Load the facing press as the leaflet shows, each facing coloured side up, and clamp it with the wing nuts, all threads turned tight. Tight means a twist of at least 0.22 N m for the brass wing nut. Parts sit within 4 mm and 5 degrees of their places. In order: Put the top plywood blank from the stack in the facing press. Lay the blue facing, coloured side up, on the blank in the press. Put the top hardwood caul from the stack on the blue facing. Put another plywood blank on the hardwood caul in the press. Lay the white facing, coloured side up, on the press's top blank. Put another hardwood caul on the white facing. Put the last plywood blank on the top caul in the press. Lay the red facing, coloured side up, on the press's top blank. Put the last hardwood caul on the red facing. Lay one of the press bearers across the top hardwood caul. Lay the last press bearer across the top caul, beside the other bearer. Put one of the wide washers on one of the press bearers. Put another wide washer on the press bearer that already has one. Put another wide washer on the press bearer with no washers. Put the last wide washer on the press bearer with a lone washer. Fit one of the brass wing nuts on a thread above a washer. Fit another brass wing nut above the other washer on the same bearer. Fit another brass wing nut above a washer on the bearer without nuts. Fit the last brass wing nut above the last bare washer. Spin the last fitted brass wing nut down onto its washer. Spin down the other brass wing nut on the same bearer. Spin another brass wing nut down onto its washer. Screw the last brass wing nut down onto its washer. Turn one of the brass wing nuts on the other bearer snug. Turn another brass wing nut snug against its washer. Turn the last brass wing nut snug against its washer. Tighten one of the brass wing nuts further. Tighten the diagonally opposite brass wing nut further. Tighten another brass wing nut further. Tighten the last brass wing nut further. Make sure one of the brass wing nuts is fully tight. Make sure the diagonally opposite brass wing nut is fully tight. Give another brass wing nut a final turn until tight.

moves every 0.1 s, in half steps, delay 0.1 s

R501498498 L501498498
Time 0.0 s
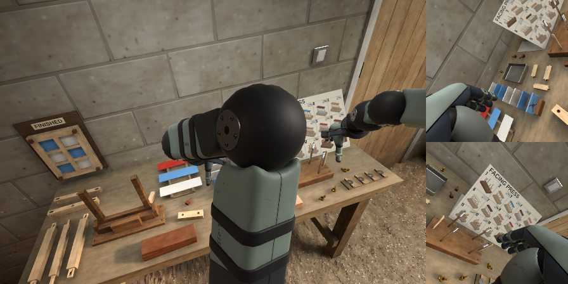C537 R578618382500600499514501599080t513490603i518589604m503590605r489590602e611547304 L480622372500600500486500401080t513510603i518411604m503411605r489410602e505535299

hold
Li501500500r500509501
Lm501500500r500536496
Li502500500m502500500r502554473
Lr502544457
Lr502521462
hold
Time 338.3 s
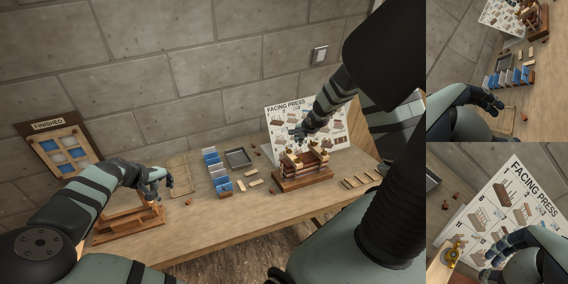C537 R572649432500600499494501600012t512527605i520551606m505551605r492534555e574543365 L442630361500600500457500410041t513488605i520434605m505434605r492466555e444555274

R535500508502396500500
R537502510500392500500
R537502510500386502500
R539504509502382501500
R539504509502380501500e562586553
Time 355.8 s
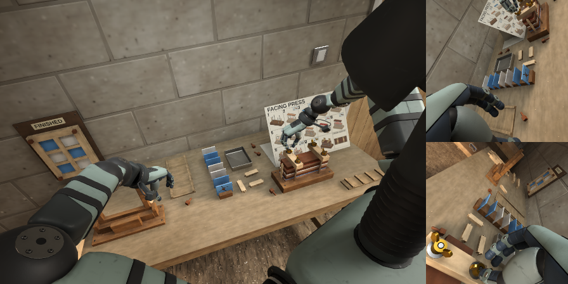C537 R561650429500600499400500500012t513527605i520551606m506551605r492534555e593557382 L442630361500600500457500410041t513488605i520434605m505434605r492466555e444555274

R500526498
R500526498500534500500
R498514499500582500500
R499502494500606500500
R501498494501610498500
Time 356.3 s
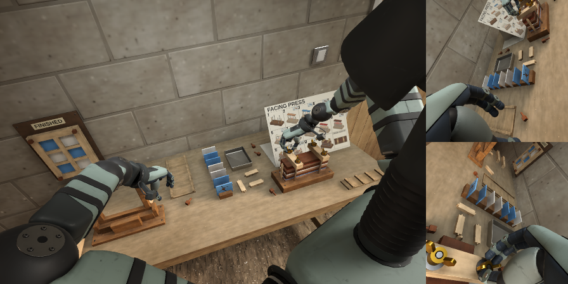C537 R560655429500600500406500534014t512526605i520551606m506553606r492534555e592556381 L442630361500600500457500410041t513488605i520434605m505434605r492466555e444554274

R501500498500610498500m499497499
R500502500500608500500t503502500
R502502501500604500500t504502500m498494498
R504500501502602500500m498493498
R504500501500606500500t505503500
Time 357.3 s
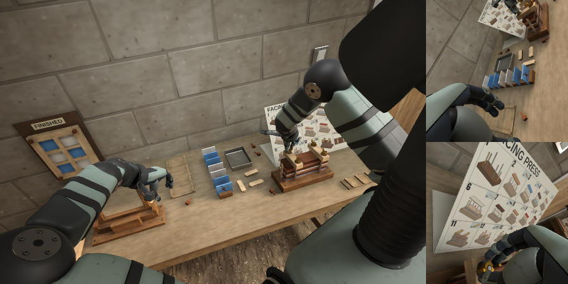C537 R560655430500600501568500573015t512525605i520551606m505554606r492534555e553553364 L442630361500600500457500410041t513488605i520434605m505434605r492466555e444554274

R506500499498616500500t504505498m500492496
R506502499500614500500t504506499m500491496
R505500497500612500500t505507498
R505500497500610502500m499492496
R503500497500554502500t505508498
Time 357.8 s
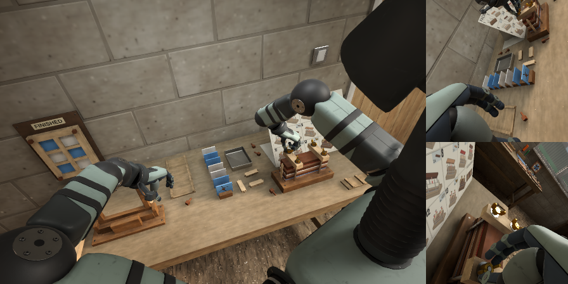C537 R561655430500600500598500479015t511524605i520551606m506552606r492534555e550568375 L442630361500600500457500410041t513488605i520434605m505434605r492466555e444554274

R501498498500476500500t506509498
R499494496500428500500
R499488496500414500500
R500482498500412500500
R500476498500412498500t501505499
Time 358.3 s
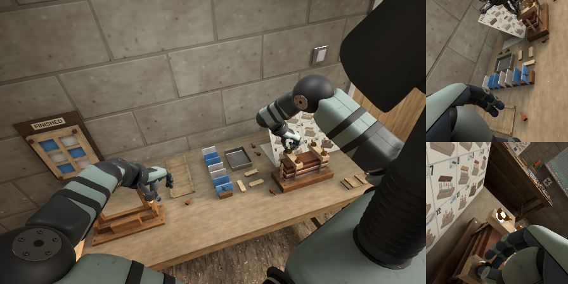C537 R560654430500600500599500513008t516529604i520551606m505548603r492534555e550564373 L442630361500600500457500410041t513488605i520434605m505434605r492466555e444554274

R515476501500406498500m500499500
R534476506500396500500t497497501m500504503
R547484509500390502500t496495501m501506503
R550492511500388500500t496495501m501505502
R547500509500392500500e584472515
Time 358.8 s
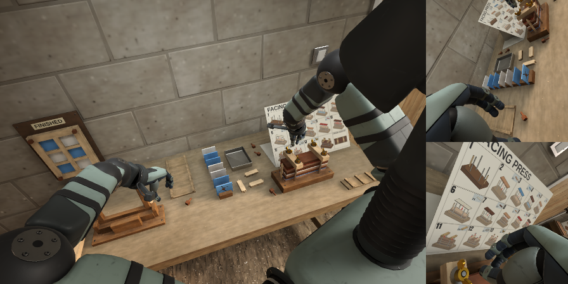C537 R567649431500600500550500587008t514530604i520551606m505549605r492534555e559548363 L442630361500600500457500410041t513488605i520434605m505434605r492466555e444554274

R544500510500398500500m500502501e577486522
R541500509500400500500e596496532
R539500509500400500500t500499500e619508541
R540502511500400502500e622524545
R544504510500396502500
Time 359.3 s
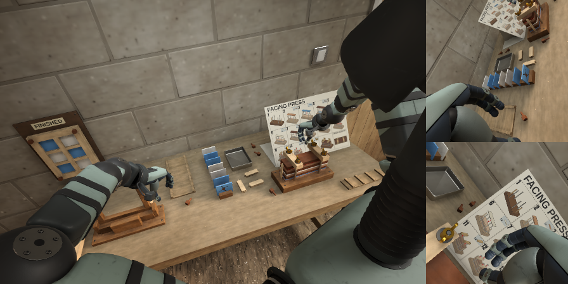C537 R578649434500600499461501592011t512527604i520551606m505552606r492534555e584544370 L442630361500600500457500410041t513488605i520434605m505434605r492466555e444555274

R546506510502390501500
R544506510502386501500
R539504509502396500500
R526502504500436500500
R510498498500478500500
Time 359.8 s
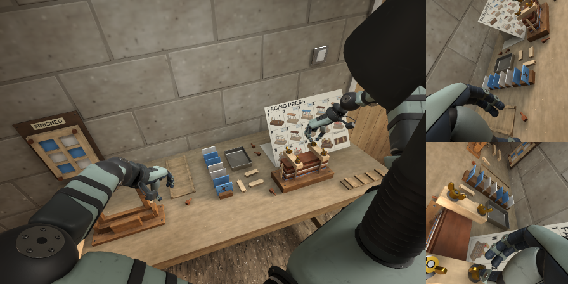C537 R590651437500600500402500522012t512527604i520551606m505552606r492534555e608559382 L443630361500600500457500410041t513488605i520434605m505434605r492466555e444554274

hold
hold
hold
R500500500
R500512498500504500500
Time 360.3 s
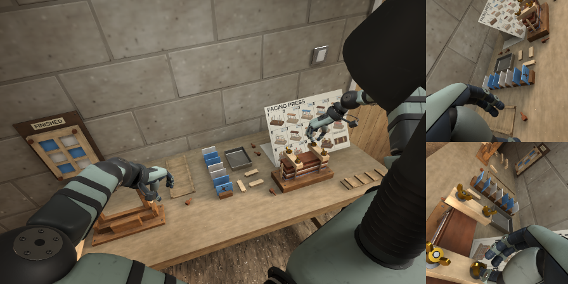C537 R590651437500600500402500518012t512527604i520551606m505552606r492534555e609561383 L442630361500600500457500410041t513488605i520434605m505434605r492466555e444554274

R499522494500514500500
R497518495500550500500
R497510497500586500500
R499502494500604500500
R499500494500608498500m500499499
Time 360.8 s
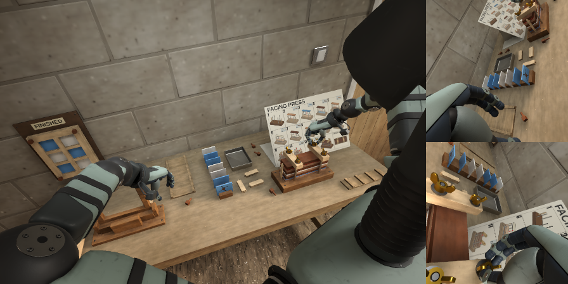C537 R589655437500600500419500559013t512526604i520551606m505553606r492534555e606557381 L443630361500600500457500410041t513488605i520434605m505434605r492466555e444554274

R500500498500608498500
R500500500500608500500m500496498
R500500500500608500500
R502498500500608498500t501501501m499495499
R504498499500608498500
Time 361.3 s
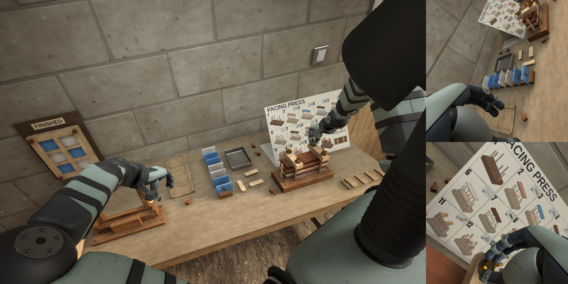C537 R588655437500600499504501600014t512526604i520551606m506554606r492534555e587548374 L442630361500600500457500410041t513488605i520434605m505434605r492466555e444554274

R504500501502610500500t501501500m499494498
R504500501502612500500
R506500499500612500500m499494498
R506500499500610500500m499494498
R506500499500610500500
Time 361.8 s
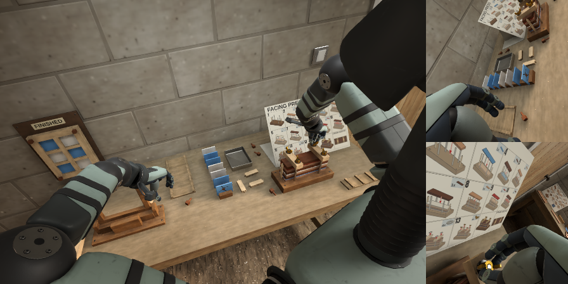C537 R589655438500600500586500551012t513527605i520551606m505552606r492534555e565554374 L442630361500600500457500410041t513488605i520434605m505434605r492466555e444554274

R503500497500610502500t499500500m500495498
R503500497500610502500t499501500
R505500497499610502500
R503500495498596500500
R501498496498528500500t501503499
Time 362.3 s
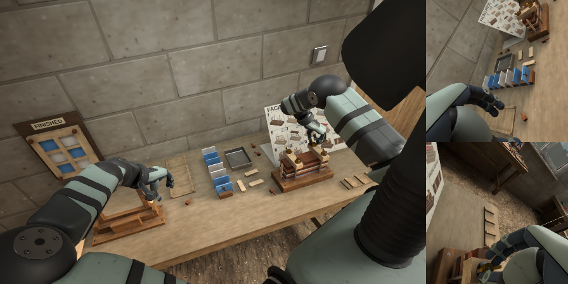C537 R590655438500600500590500456013t511525605i520551606m505551605r492534555e565570385 L442630361500600500457500410041t513488605i520434605m505434605r492466555e444554274

R499496496500456500500t502503499
R497490495500418500500t502504499m500497498
R497486495500412500500t502504499
R497480497500412500500m500499499e489440455
R495478495500410500500t500499500
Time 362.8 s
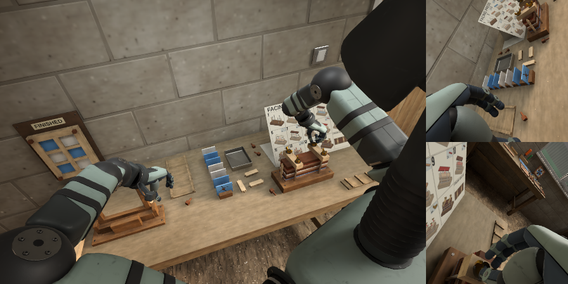C537 R589653438500600500600500500009t513528604i520551606m505548603r492534555e564564381 L442630361500600500457500410041t513488605i520434605m505434605r492466555e444554274

R483476479500398500500m500503501
R466478463500386500500m500503502
R457484451500380500500m500503502
R457494449500380500500
R457500451500382502500
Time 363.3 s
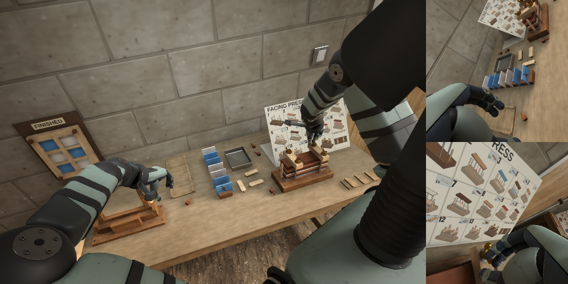C537 R581648430501600499555500584011t513527604i520551606m505551605r492534555e566546365 L442630361500600500457500410041t513488605i520434605m505434605r492466555e444554274

R458504455500384502500e563474489
R461508456500386500500e533494502
R461508456500386500500e517508519
R456506455500382500500e541514533
R456506453500382500500e561518539
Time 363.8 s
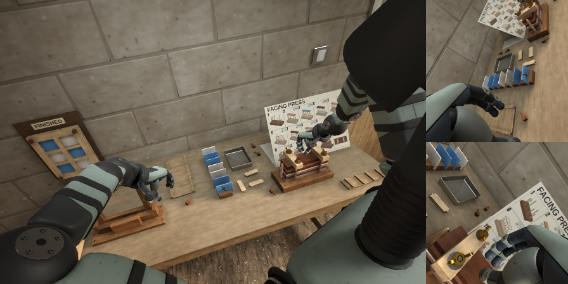C537 R570650417501600500455500589011t513527604i520551606m505551605r492534555e577541363 L442630361500600500457500410041t513488605i520434605m505434605r492466555e444555274

R474504467500418502500e546516530
R492502485500464502500
R501500496498490500500
hold
hold
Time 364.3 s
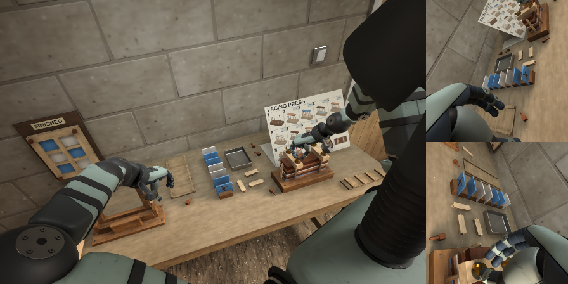C537 R565650412500600500418500558011t513527604i520551606m505551605r492534555e586543368 L442630361500600500457500410041t513488605i520434605m505434605r492466555e444554274

hold
R502500500
R502502501500498500500
R499504504500490500500
R498508507500486500500
R499518504500490500500
